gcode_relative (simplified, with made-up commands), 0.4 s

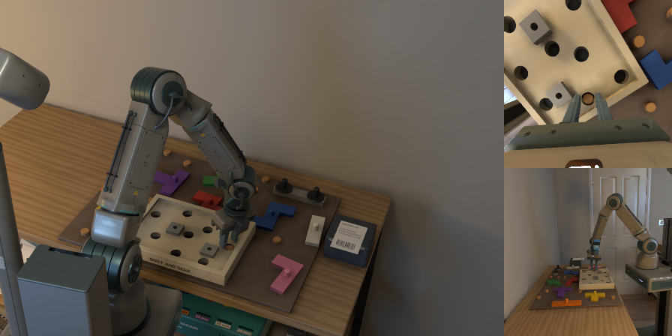R 416 -185 65, 10 14 -99, 78 -62 -1, 27. Base. Camera -980 -472 1363, 79 14 -59, 21 -98 6

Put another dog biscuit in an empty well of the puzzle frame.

G91 G1 X38.2 Y-53.9 Z21.1 A-3.6 B2.6 C-20.7 S27.2
